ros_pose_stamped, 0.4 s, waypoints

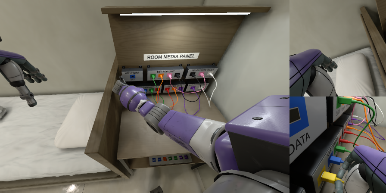R 619 -234 859, 45 -17 -87, -38 -92 -2, 0, tips 17 37 106, 19 56 107, 7 43 72, -10 41 63. L 466 153 1188, 0 0 -100, -100 0 0, 96, tips 15 12 123, 21 -106 124, 4 -106 125, -13 -107 122. Base. Head -27 46. Camera 128 -36 1377, 62 -31 -72, -45 -89 0
right_pose: {position: {x: 0.6186, y: -0.2335, z: 0.8585}, orientation: {x: 0.949, y: -0.192, z: 0.248, w: 0.040}}
right_gripper: {position: 0.0000}
right_thumb: {thumb_x: 0.0167, thumb_y: 0.0373, thumb_z: 0.1058}
right_index: {index_x: 0.0187, index_y: 0.0557, index_z: 0.1071}
right_middle: {middle_x: 0.0066, middle_y: 0.0435, middle_z: 0.0717}
right_ring: {ring_x: -0.0100, ring_y: 0.0410, ring_z: 0.0633}
left_pose: {position: {x: 0.4661, y: 0.1530, z: 1.1879}, orientation: {x: -0.707, y: 0.707, z: -0.002, w: 0.000}}
left_gripper: {position: 0.0960}
left_thumb: {thumb_x: 0.0151, thumb_y: 0.0120, thumb_z: 0.1231}
left_index: {index_x: 0.0211, index_y: -0.1057, index_z: 0.1242}
left_middle: {middle_x: 0.0040, middle_y: -0.1062, middle_z: 0.1253}
left_ring: {ring_x: -0.0125, ring_y: -0.1069, ring_z: 0.1215}
base: {forward: 0.0000, left: 0.0000, turn_left: 0.000}
head: {pan: -0.467, tilt: 0.799}

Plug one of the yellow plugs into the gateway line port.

right_pose: {position: {x: 0.6293, y: -0.2390, z: 0.8605}, orientation: {x: 0.949, y: -0.191, z: 0.248, w: 0.039}}
right_gripper: {position: 0.0008}
right_thumb: {thumb_x: 0.0178, thumb_y: 0.0399, thumb_z: 0.1046}
right_index: {index_x: 0.0188, index_y: 0.0524, index_z: 0.1066}
right_middle: {middle_x: 0.0066, middle_y: 0.0435, middle_z: 0.0687}
right_ring: {ring_x: -0.0100, ring_y: 0.0410, ring_z: 0.0611}
left_pose: {position: {x: 0.4691, y: 0.1525, z: 1.1882}, orientation: {x: -0.707, y: 0.707, z: 0.000, w: 0.000}}
base: {forward: 0.0001, left: 0.0001, turn_left: 0.001}
